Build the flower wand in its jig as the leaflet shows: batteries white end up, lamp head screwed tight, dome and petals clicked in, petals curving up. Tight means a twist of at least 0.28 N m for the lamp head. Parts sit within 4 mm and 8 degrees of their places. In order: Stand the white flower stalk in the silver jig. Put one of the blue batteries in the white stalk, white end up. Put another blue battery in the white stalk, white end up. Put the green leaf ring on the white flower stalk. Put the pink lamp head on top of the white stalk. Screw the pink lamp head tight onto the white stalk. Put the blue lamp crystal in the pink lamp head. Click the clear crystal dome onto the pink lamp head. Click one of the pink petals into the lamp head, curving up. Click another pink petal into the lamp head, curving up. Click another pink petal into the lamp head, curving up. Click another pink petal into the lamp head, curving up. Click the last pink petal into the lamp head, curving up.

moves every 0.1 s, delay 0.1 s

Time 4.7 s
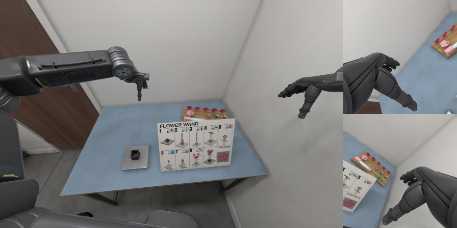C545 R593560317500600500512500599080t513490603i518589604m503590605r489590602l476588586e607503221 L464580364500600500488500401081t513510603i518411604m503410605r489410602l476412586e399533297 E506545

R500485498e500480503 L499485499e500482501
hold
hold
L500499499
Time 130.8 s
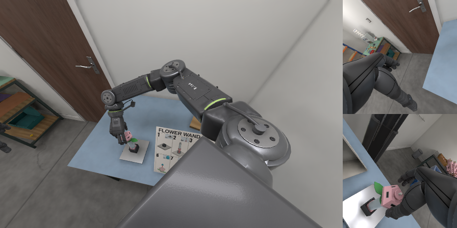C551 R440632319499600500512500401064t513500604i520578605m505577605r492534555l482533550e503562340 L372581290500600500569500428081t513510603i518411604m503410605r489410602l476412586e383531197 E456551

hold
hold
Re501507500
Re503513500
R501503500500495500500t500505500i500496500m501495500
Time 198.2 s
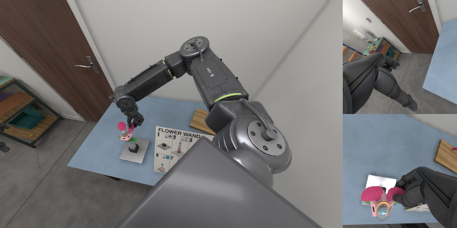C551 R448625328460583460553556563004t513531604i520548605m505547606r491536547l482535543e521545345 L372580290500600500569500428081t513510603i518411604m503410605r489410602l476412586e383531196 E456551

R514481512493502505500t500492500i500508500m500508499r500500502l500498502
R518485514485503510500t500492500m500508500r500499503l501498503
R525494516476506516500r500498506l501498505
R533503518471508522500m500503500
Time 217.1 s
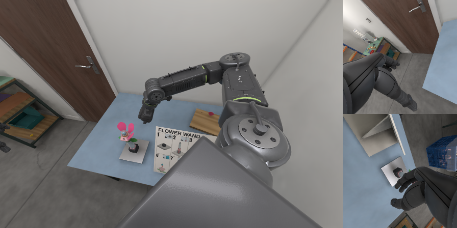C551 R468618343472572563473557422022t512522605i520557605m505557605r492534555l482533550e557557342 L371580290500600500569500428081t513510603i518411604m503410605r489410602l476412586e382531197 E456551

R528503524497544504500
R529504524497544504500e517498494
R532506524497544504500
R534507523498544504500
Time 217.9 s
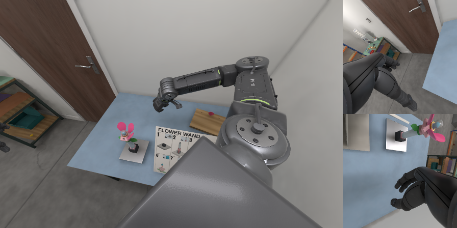C551 R492623360531576556414548483022t512522605i520557605m505557605r492534555l482533550e569557336 L371580290500600500569500428081t513510603i518411604m503410605r489410602l476412586e382531197 E456551

R543513522503543504500
R545515522504543504500
R546516521505543504500
R548518520507542503500
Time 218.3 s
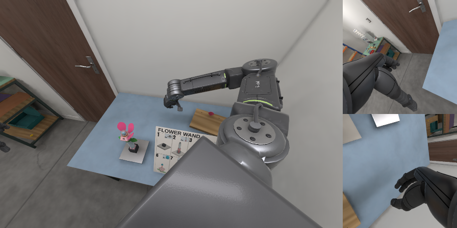C551 R505627366550577540413544523022t512522605i520557605m505557605r492534555l482533550e573557334 L371580290500600500569500428081t513510603i518411604m503410605r489410602l476412586e382531197 E456551

R549519519509541504500
R550520519510540504500
R551520518512539505500
R552521517513538505500
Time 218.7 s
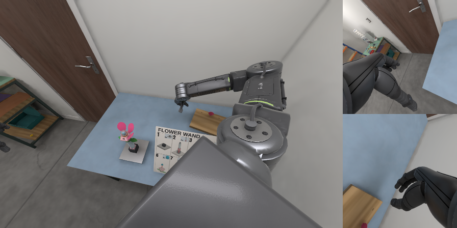C551 R524634373561577517437535570022t512522605i520557605m505557605r492534555l482533550e578558331 L371580290500600500569500428081t513510603i518411604m503410605r489410602l476412586e382531197 E456551

R553522516515537505500
R553522515516536506500
R554521514518535507500
R553521512519533509500
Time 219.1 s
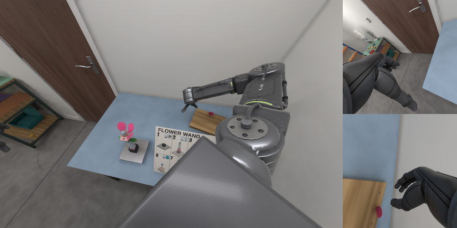C551 R542642378560580503472517594022t512522605i520557605m505557605r492534555l482533550e580559329 L371580290500600500569500428081t513510603i518411604m503410605r489410602l476412586e382531197 E456551

R553522511520532510500
R551522510521530511500
R546522508521527512500
R541522506520524513500
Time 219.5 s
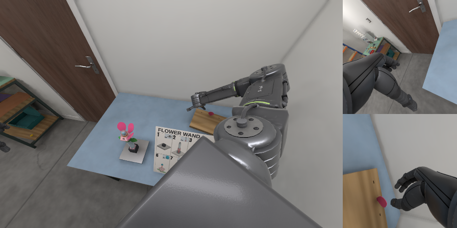C551 R559650383551586501509494599022t512522605i520557605m505557605r492534555l482533550e581560328 L371580290500600500569500428081t513510603i518411604m503410605r489410602l476412586e382531197 E456551

R533520504518521514500
R526518502516517514500
R519518501513513511500
R513520500508508507500e490509506
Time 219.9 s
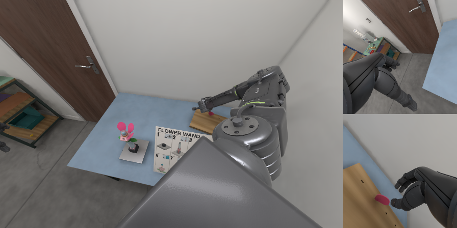C551 R570657384538592509534477591022t512522605i520557605m505557605r492534555l482533550e580562328 L371580290500600500569500428081t513510603i518411604m503410605r489410602l476412586e382531197 E456551

R507517500
R503510500
hold
hold
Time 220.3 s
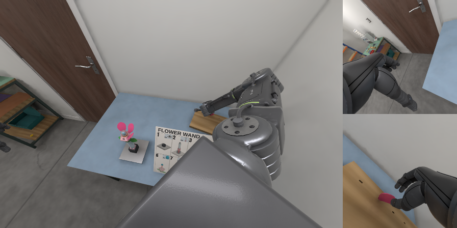C551 R573663385534593511540475588022t512522605i520557605m505557605r492534555l482533550e578565330 L371580290500600500569500428081t513510603i518411604m503410605r489410602l476412586e382531197 E456551

hold
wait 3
R499499499
hold
hold
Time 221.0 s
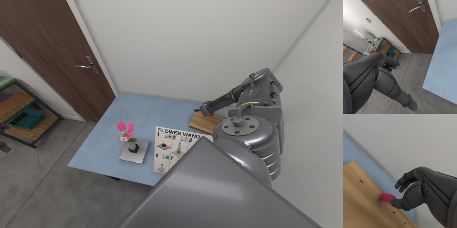C551 R572663385534593511540475588022t512522605i520557605m505557605r492534555l482533550e578565330 L371580290500600500569500428081t513510603i518411604m503410605r489410602l476412586e382531197 E456551

hold
R502506499501501501500
R504513500
R506517500
R506516501t501504500i500498500m500497500
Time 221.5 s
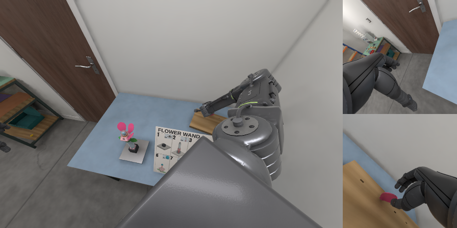C551 R573666385534593512541474588022t512522605i520557605m505557605r492534555l482533550e576567331 L371580290500600500569500428081t513510603i518411604m503410605r489410602l476412586e382531197 E456551

R505512500t501506500i500495500m500495500
R504509500t500506500m500495500
R503506499t500505500i500495500m500495500
Rt500505500i500495500m500495500
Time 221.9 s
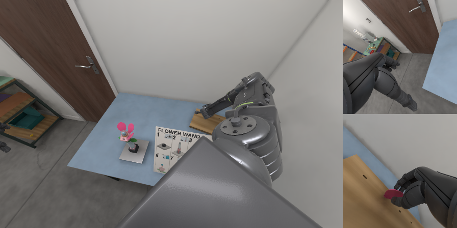C551 R575670386534593512541474588012t513527605i520552605m505552605r492534555l482533550e574570331 L371580290500600500569500428081t513510603i518411604m503410605r489410602l476412586e382531197 E456551

R500501499t500505500i500495500m500495500
Rt500505500i500495500m500495500
Rt500506500i500495500m500495500
Rt500501500m500500499
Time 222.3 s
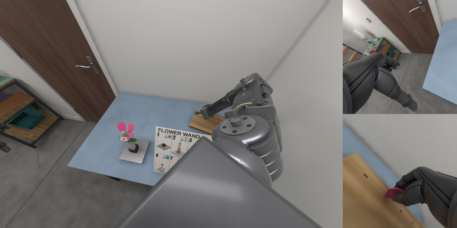C551 R575671386534593512541474588003t513531605i520548606m505547606r492534555l482533550e574570331 L371580290500600500569500428081t513510603i518411604m503410605r489410602l476412586e382531197 E456551

Rt502516493i498493497m499493496r500500499
Rt504531483i496487493m499486491r500500498l501501498
Rt506539474i495482489m498481488r500500497
R501498499t506537476i495481490
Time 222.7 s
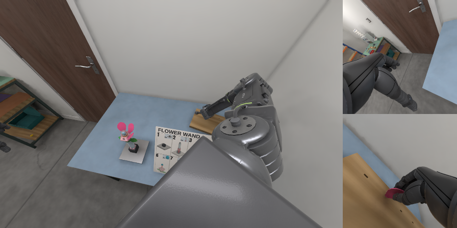C551 R575671386534593512541474588000t512534604i520546605m504546605r492534554l482533549e574570331 L371580290500600500569500428081t513510603i518411604m503410605r489410602l476412586e382531197 E456551

R500492498t506535477i496480490r500500498l500500498
R500484498r500500498
R499471498r500500498l500500498
R497460499498498499500
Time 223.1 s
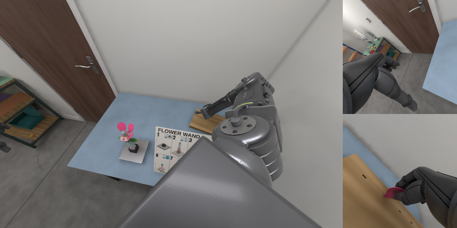C551 R575668385534593512541474588000t513535604i519547605m506546605r492534551l482533546e576567330 L371580290500600500569500428081t513510603i518411604m503410605r489410602l476412586e382531197 E456551

R486457496492493495500r500500498l500501498
R472460492485488492500
R457466487480482491500
R446469483478478493500i496479489r499501498l500501498
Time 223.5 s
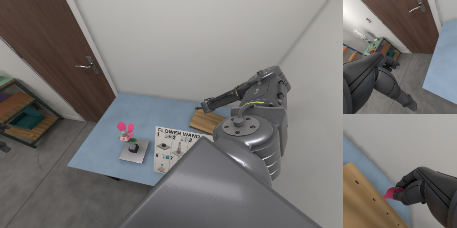C551 R569655384538592505532481593000t513535604i519547605m506546605r492534549l482534544e582559327 L371580290500600500569500428081t513510603i518411604m503410605r489410602l476412586e382531197 E456551

R439472480479475495500
R435473478480473497500
R434473476481471498500
R433473474482469499500i495480489r500501500
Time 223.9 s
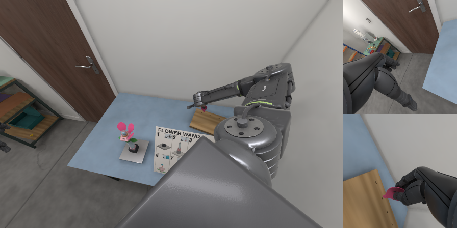C551 R550645378544590495503504600000t513535604i520547605m506546605r491534547l482535543e582557327 L371580290500600500569500428081t513510603i518411604m503410605r489410602l476412586e382531197 E456551

R433474472484468500500
R433474471486467501500
R434474469488465501500
R435474468489464501500
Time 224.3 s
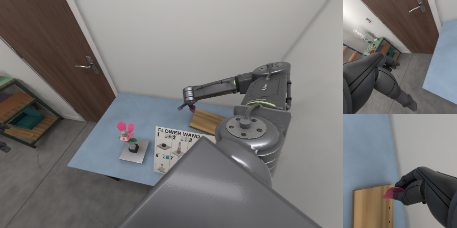C551 R527637369546589496467521592000t513535604i521546605m506546605r491535547l482535543e579558330 L371580290500600500569500428081t513510603i518411604m503410605r489410602l476412586e382531197 E456551

R436474467491463501500e480500515
R437473466492463501500
R439473465494463501500
R440473463495462501500
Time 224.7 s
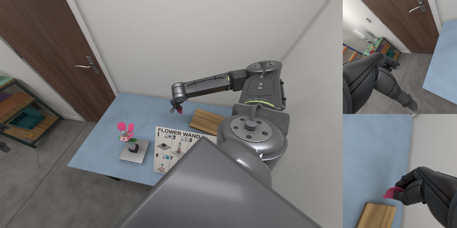C551 R508629361545589505436528571000t513535604i521546605m506546605r491535547l482535543e575558333 L371580290500600500569500428081t513510603i518411604m503410605r489410602l476412586e382531197 E456551

R441473461497461501500
R442474459498460500500
R444474458500460500500
R446475456501459500500
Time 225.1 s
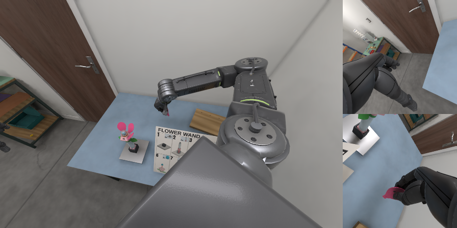C551 R486619347538590523410531530000t513535604i521546605m506546605r491535547l482535543e562558340 L371580290500600500569500428081t513510603i518411604m503410605r489410602l476412586e382531197 E456551

R449476455503459500500e455495514
R451477454504458499500e453493513
R453479452505458498500e448492511
R456481451506458497500e445492508
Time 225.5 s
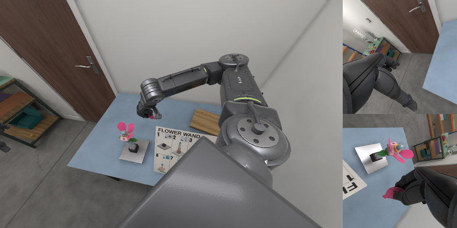C551 R468611333523588541406532486000t513535604i521546605m506546605r491535547l482535543e547556345 L371580290500600500569500428081t513510603i518411604m503410605r489410602l476412586e382531197 E456551

R458484450507457497500e445493505
R460487451508457496500e442486502
R462492451508457495500e440479497
R465497453509457493500
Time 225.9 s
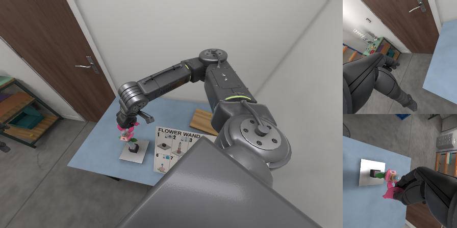C551 R454606320505584554422537450000t513535604i521546605m506546605r491535547l482535543e533554346 L371580290500600500569500428081t513510603i518411604m503410605r489410602l476412586e382531197 E456551

R467506456509457491500
R470515462508459488500
R476528472505465486500
R483537484502473485500
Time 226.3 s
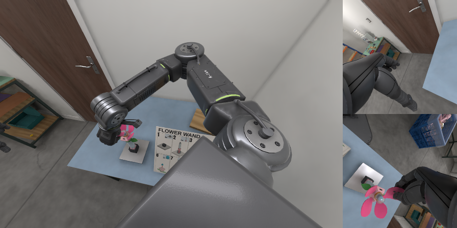C551 R442607305485578561459551424000t513535604i521546605m506546605r491535547l482535543e512549343 L372580290500600500569500428081t513510603i518411604m503410605r489410602l476412586e383531197 E456551

R491538496500483487500
R498533505500490491500
R502523510
R503515510500498498500t504534478r500501499
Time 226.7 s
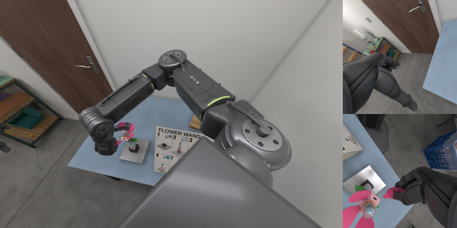C551 R437619302483580558488556418000t513535604i521546605m506546605r491535547l482535543e502554340 L372580290500600500569500428081t513510603i518411604m503410605r489410602l476412586e383531197 E456551

R503507507
hold
hold
hold
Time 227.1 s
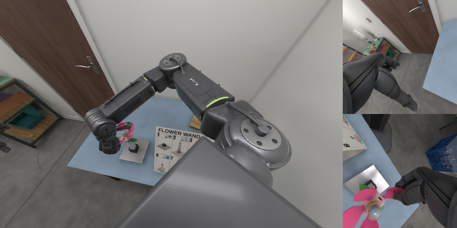C551 R437623305483580557490556418000t513535604i521546605m506546605r492536547l482535542e503556340 L372580290500600500569500428081t513510603i518411604m503410605r489410602l476412586e383531197 E456551

hold
hold
R502500500
hold
R502500500
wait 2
R502500502501501501500
R503501504501502502500
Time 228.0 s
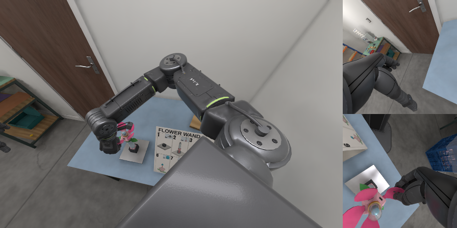C551 R437624305483580557490556418000t513535604i521546605m506546605r492536547l482535542e503556340 L372580290500600500569500428081t513510603i518411604m503410605r489410602l476412586e383531197 E456551

R503501504501502502500
hold
hold
R501500500
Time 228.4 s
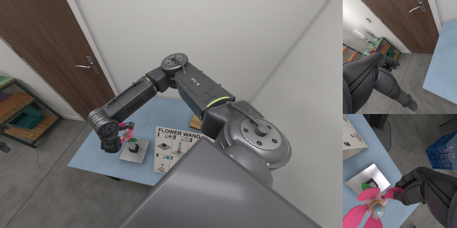C551 R438624306483579558488557419000t513535604i521546605m506546605r492536547l482535542e504556341 L372580290500600500569500428081t513510603i518411604m503410605r489410602l476412586e383531197 E456551

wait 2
R501500500
R501501501
R501503502
R501503503
R502503504500501500500
R502503503
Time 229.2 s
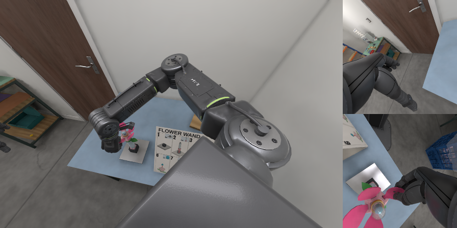C551 R438625307483579558488557419000t513535604i521546605m506546605r492536547l482535542e504557341 L372580290500600500569500428081t513510603i518411604m503410605r489410602l476412586e383531197 E456551

hold
hold
R501501502t506534479m498480487
hold
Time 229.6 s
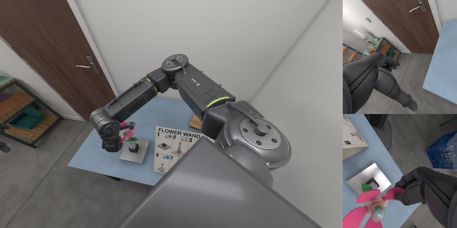C551 R438625308483579559487557419000t512535604i521546605m506547605r492536547l482535542e504557341 L371580290500600500569500428081t513510603i518411604m503410605r489410602l476412586e382531197 E456551

hold
R501498499
R501496496
R501496496
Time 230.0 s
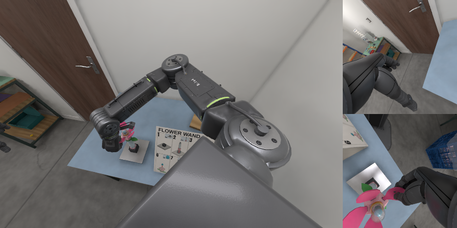C551 R438625308483579559487557419000t512535604i521546605m505547605r492536547l482535542e504557341 L371580290500600500569500428081t513510603i518411604m503410605r489410602l476412586e382531197 E456551

hold
R501498498
Re497495499
hold
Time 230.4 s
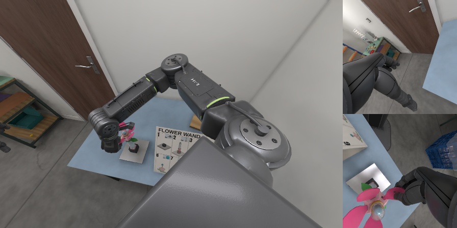C551 R438624307483579559487557419000t512535604i521546605m505547605r492536547l482535542e504557341 L372580290500600500569500428081t513510603i518411604m503410605r489410602l476412586e383531197 E456551

hold
hold
hold
R502499500498500501500
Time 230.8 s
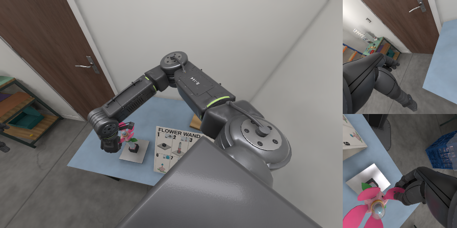C551 R438624307483579559487557419000t512535604i521546605m505547605r492536547l482535542e504555340 L372580290500600500569500428081t513510603i518411604m503410605r489410602l476412586e383531197 E456551

R502498500496501503500
R502498500494502503500
R502498500494502503500
R502499499495501502500
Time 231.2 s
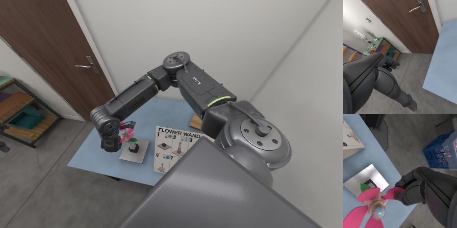C551 R438624307482582554484552416000t512535604i521546605m505547605r492536547l482535542e506556342 L372580290500600500569500428081t513510603i518411604m503410605r489410602l476412586e383531197 E456551

hold
hold
hold
R501500501500501501500
R502501502
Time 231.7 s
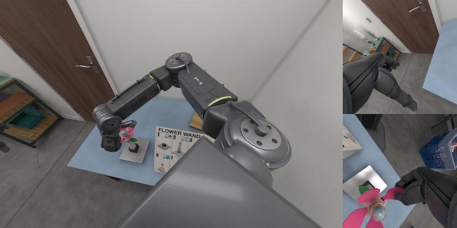C551 R438624306481583552483550415000t512535604i521546605m505547605r492536547l482535542e507556342 L372580290500600500569500428081t513510603i518411604m503410605r489410602l476412586e383531197 E456551

R502503503t507533479i494480489m499479486
R502503503
R502503503
R501502503
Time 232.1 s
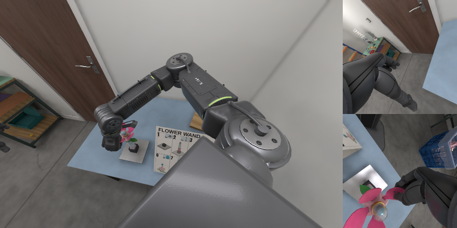C551 R438625307481583553482550415000t512535604i521546605m505547605r492536547l482535542e508557342 L372580290500600500569500428081t513510603i518411604m503410605r489410602l476412586e383531197 E456551

R501502502
hold
hold
hold
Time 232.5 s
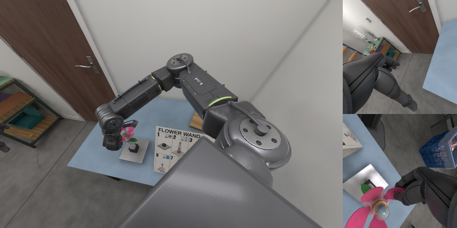C551 R438625308481583553482550415000t512535604i521546605m505547605r492536547l482535542e509557342 L372580290500600500569500428081t513510603i518411604m503410605r489410602l476412586e383531197 E456551

hold
R502501503
R502503506
R503504508
R503505508
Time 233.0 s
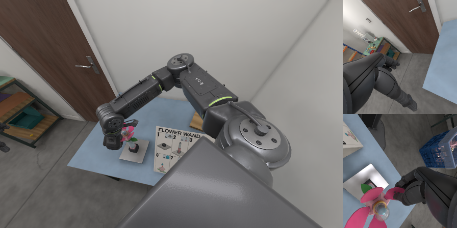C551 R438625310481583553482550415000t512535604i521545605m505547605r492536547l482535542e509557343 L372580290500600500569500428081t513510603i518411604m503410605r489410602l476412586e382531197 E456551

R503505509
R502506509
R502506509
R502507509
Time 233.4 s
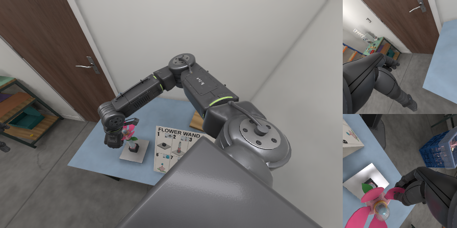C551 R438626312481583552482550415000t512535604i521545605m505547605r492536547l482535542e510558344 L371580290500600500569500428081t513510603i518411604m503410605r489410602l476412586e382531198 E456551

Rt507536477i495482491m499481489
hold
R501505503
R501503499
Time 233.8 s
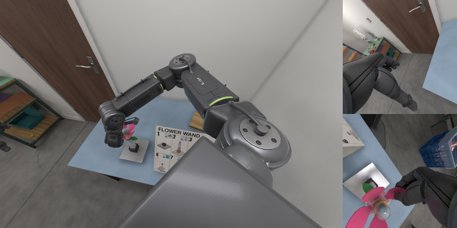C551 R438626312481583552482550415000t511535604i520546605m505547605r492536547l482535542e510558344 L371580290500600500569500428081t513510603i518411604m503410605r489410602l476412586e382531199 E456551

R500502495
R500500493
R500499493
hold
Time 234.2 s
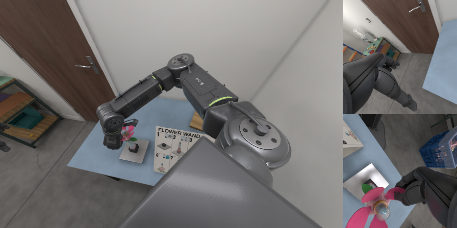C551 R438625309481583553482550415000t511535604i520546605m505547606r492536547l482535542e509557342 L371580290500600500569500428081t513510603i518411604m503410605r489410602l476412586e383531197 E456551

R501498496
R501498496
R501498497
hold
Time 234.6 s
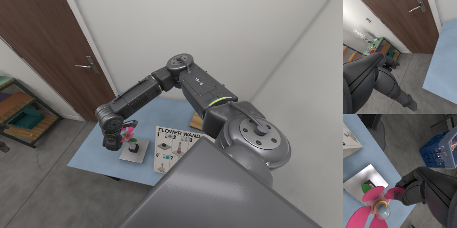C551 R438625308481583553482550415000t512535604i520546605m505547606r492536547l482535542e509557342 L372580290500600500569500428081t513510603i518411604m503410605r489410602l476412586e383531197 E456551

hold
R501499500499500500500
R501499502t504528485i497485493m500484491
Rt501510496i499495498m500494497
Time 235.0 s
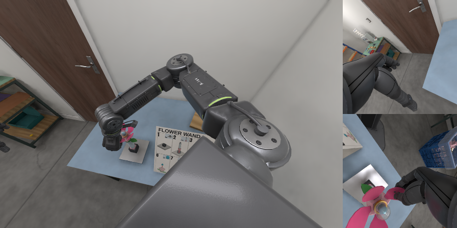C551 R438625308481583552482549415000t512535604i522546605m504547606r492536547l482535542e509557342 L372580290500600500569500428081t513510603i518411604m503410605r489410602l476412586e383531197 E456551

R502499501t500499500i499501500m501500500
R502498499i496503500m501501500
R502497498t500499500i499502500m500502500
R502495496t500499500i499502500m500502500
